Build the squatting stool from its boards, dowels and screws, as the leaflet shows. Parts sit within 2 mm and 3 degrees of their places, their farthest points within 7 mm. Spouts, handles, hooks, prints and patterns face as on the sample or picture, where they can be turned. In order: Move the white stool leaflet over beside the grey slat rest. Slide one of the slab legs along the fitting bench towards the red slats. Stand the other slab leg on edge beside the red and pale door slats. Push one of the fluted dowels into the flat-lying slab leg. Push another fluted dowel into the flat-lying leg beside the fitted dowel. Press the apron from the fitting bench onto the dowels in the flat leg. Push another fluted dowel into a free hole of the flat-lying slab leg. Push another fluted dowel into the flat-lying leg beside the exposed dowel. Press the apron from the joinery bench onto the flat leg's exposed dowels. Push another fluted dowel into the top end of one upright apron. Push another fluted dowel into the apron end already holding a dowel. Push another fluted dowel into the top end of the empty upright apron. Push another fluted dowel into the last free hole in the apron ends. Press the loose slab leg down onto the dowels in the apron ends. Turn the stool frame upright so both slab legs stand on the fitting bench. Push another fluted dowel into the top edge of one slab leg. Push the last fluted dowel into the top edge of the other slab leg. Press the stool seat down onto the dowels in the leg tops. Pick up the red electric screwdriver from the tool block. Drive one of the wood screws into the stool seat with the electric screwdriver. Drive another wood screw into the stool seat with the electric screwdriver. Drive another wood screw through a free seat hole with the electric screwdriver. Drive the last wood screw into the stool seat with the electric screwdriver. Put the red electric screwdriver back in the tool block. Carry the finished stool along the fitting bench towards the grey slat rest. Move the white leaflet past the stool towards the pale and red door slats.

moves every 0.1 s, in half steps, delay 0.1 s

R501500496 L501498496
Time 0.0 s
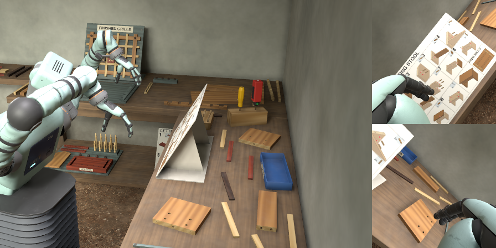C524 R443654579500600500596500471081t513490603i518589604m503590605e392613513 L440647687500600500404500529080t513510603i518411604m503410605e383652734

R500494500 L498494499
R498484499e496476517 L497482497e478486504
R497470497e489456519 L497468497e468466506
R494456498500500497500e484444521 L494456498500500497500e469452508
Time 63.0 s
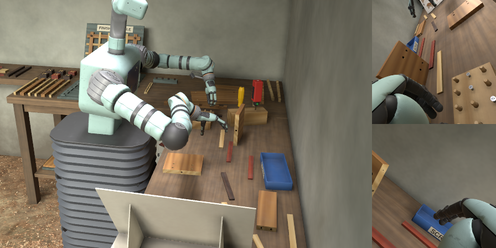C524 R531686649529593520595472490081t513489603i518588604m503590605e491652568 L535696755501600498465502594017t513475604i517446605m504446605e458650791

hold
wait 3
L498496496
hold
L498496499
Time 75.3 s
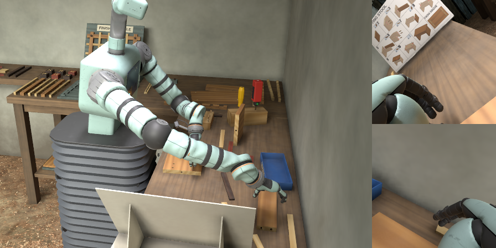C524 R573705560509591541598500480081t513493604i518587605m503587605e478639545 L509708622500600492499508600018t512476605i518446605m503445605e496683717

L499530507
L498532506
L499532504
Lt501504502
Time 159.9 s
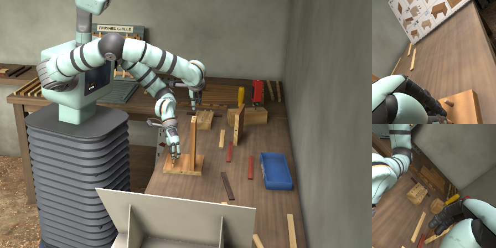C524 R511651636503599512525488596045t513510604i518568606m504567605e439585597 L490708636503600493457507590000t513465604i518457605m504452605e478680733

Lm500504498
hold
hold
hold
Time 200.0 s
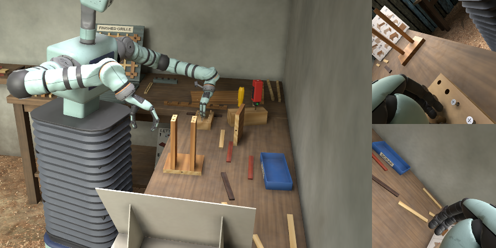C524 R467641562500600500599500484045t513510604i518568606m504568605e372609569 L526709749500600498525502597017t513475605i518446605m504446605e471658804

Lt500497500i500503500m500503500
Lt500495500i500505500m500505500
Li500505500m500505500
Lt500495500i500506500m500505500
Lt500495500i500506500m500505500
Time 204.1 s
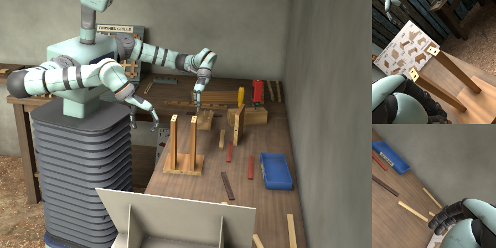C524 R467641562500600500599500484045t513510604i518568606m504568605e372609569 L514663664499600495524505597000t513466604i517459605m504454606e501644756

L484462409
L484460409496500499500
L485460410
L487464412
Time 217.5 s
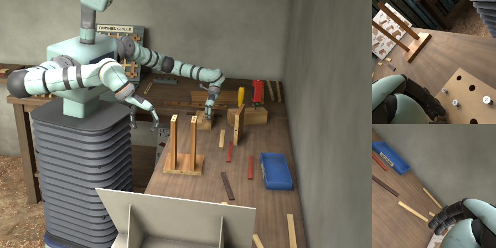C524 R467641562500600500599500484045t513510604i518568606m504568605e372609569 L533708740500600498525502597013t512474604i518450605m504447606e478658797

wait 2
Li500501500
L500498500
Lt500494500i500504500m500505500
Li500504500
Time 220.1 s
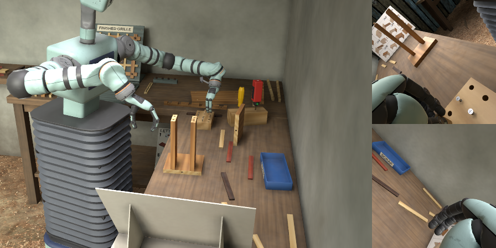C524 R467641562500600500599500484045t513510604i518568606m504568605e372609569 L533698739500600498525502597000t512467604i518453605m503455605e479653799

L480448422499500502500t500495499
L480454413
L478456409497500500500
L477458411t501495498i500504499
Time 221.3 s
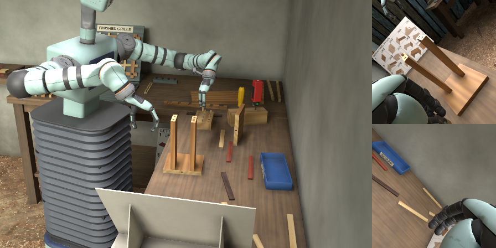C524 R467641562500600500599500484045t513510604i518568606m504568605e372609569 L521669681499600496525504597000t512466604i518454605m503455605e498645768

L478458412497498500500
L478458412
L478456412496500499500
L478458412
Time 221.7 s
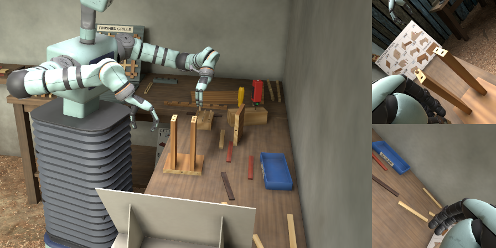C524 R467641562500600500599500484045t513510604i518568606m504568605e371609569 L516660661498600495524505597000t512466604i518454605m503455605e501641750

L478458412
L479466418497500500500
L482484429
L488504450
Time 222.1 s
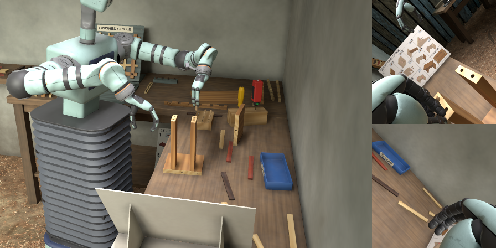C524 R467641561500600500599500484045t513510604i518568606m504568605e371609569 L511652641498600494525506597000t512466604i518454605m503455605e500633731

L493518478
L498520499
hold
hold
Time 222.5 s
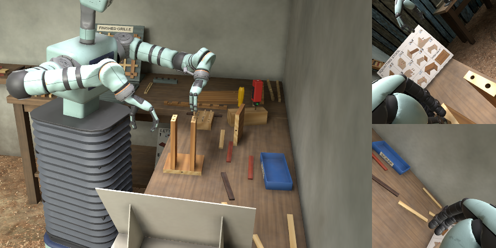C524 R467641561500600500599500484045t513510604i518568606m504568605e372609569 L510655633498600494525507597000t512466604i518454605m503455605e498634725

hold
hold
hold
hold
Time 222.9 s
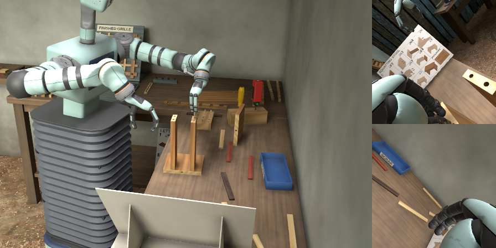C524 R467641562500600500599500484045t513510604i518568606m504568605e371609570 L510655633498600493524507597000t512466604i518454605m503455605e498634725

L500498506
L500498506
hold
hold
L498498506
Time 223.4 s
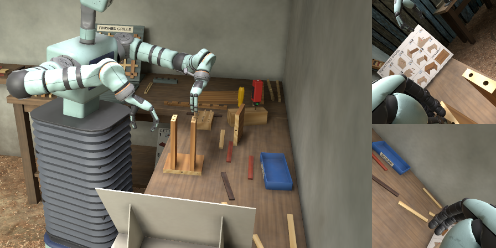C524 R467641562500600500599500484045t513510604i518568606m504568605e371609569 L510655634498600493524507597000t512466604i518454605m503455605e498635725

L495500509
L496502507
L500502503
hold
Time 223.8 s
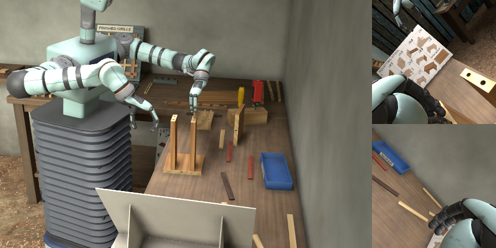C524 R467641562500600500599500484045t513510604i518568606m504568605e371609569 L510656635498600493524507597000t512466604i518454605m503455605e498635726

L499500502
hold
hold
hold
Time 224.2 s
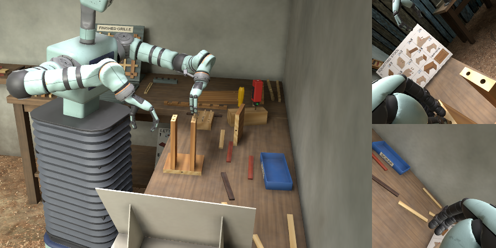C524 R467641562500600500599500484045t513510604i518568606m504568605e371609569 L510657634498600493524507597000t512466604i518454605m503455605e498636726

L499498504
L497500503
L497500503t501498499i500500499m500499500
Lt501505500i500495500m500494500
Lt500508500i500491500m500491500
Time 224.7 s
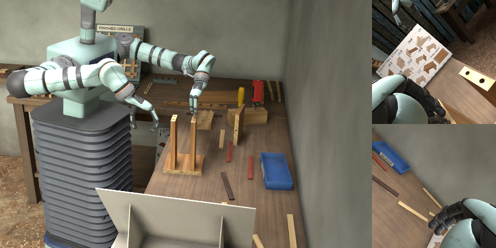C524 R467641562500600500599500484045t513510604i518568606m504568605e371609569 L510657634498600493524507597000t512467604i518454605m503454605e498636726

Lt500509500m500492500
hold
hold
hold
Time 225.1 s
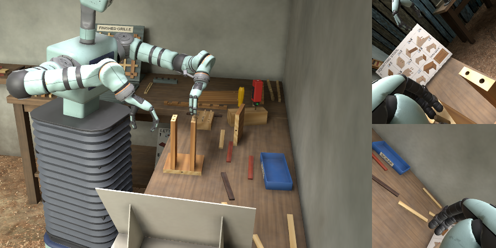C524 R467641561500600500599500484045t513510604i518568606m504568605e371609569 L510657634498600493524507597017t513476604i518446605m503446605e498636726

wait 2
L500492503m501500500
L497476503
L497462500
L498470490
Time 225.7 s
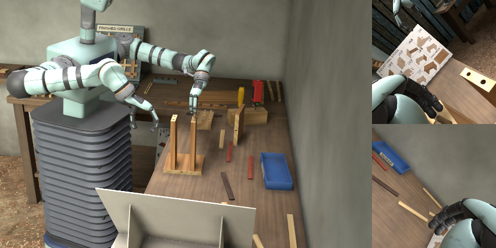C524 R467641562500600500599500484045t513510604i518568606m504568605e371609569 L510655634498600493525507597018t513476604i518446605m504445605e498635726

L496486480
L495494482
L495500490
L497506497
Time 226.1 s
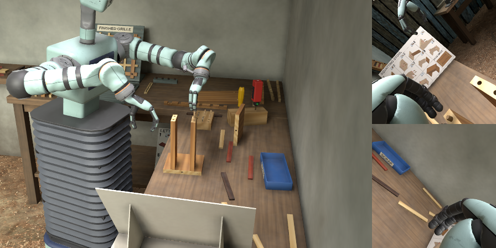C524 R467641561500600500599500484045t513510604i518568606m504568605e371609569 L509652630498600493525507597018t513476604i518446605m504445605e497631722

L497514503
L500524506
L500532506
L499536507t500500501
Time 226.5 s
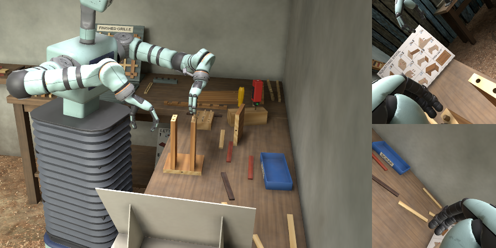C524 R467641562500600500599500484045t513510604i518568606m504568605e371609569 L509655630498600493524507597017t513475604i518446605m504445605e497634722

L500538506
L502528504t501502502
L502528501t501504502
Lt502507503
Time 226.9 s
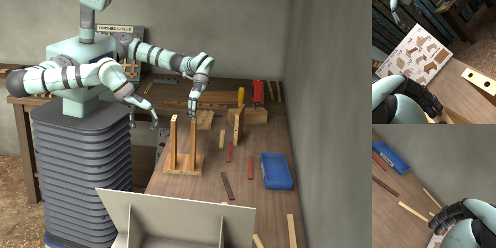C524 R467641562500600500599500484045t513510604i518568606m504568605e372609569 L509658631499600493524507597013t511471603i518446605m504445605e497636722

Lt503509503
Lt503510503
L501526498t503510503
L501514498t503511503
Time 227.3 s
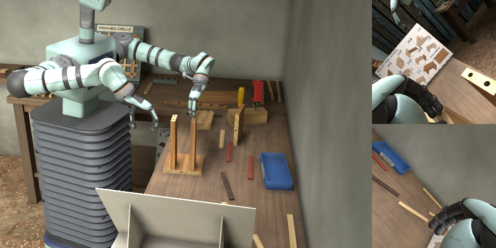C524 R467641562500600500599500484045t513510604i518568606m504568605e372609569 L509658631499600493524507597013t511471603i518446605m504445605e497636722

L501498498t504512503
L502470510
L502446528t502510502
L503466561t499498499
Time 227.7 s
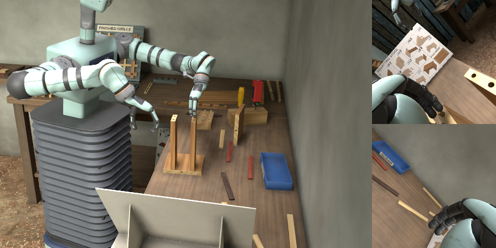C524 R468642561500600500599500484045t513510604i518568606m504568605e372609569 L510656631498600494525506597022t515480606i518446605m504445605e497634722

L508508592t498494499
L513532604500500500500
L516538604
L515540601502500501500
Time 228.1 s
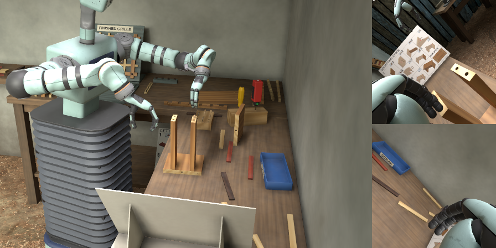C524 R467641562500600500599500484045t513510604i518568606m504568605e371609570 L512656648499600493524507597020t514478605i518446605m504445605e501638739

L514538600
L514538600503500500500
L513538601
L514538603
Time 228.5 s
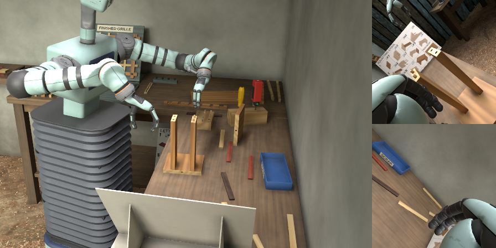C524 R467641561500600500599500484045t513510604i518568606m504568605e371609570 L515664670499600494524506597018t513477605i518446605m504445605e500644760

L514538603504500501500
L514538603e469518572
L515538601
L515538601
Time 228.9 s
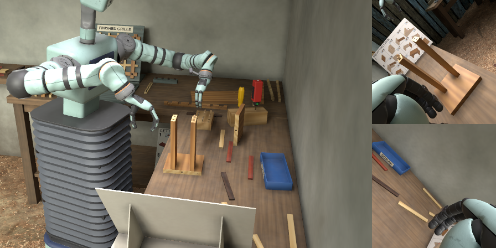C524 R467641562500600500599500484045t513510604i518568606m504568605e371609569 L518673692499600495524505597018t513477605i518446605m504445605e494648778

L514538603
L513536601503500500500
L514536600
L515538598
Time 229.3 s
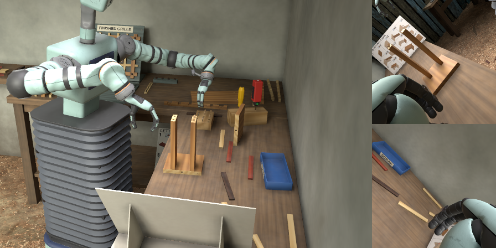C524 R467641562500600500599500484045t513510604i518568606m504568605e372609569 L522682714499600496524504597018t513477605i518446605m504445605e485650794

L512538598
L512536598503500500500
L512536598
L512534593
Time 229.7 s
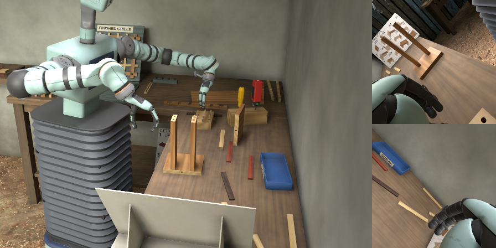C524 R467641562500600500599500484045t513510604i518568606m504568605e372609569 L525691736499600496524504597018t513477605i518446605m504445605e476649804

L511530581503500500500
L507520559
L505510536
L501504517
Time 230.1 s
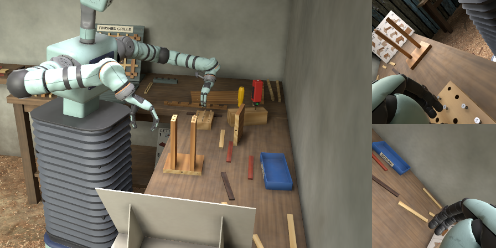C524 R467641562500600500599500484045t513510604i518568606m504568605e372609569 L527697754499600497524503597018t513477605i518446605m504445605e471649809

L499500504501500498500
hold
hold
hold
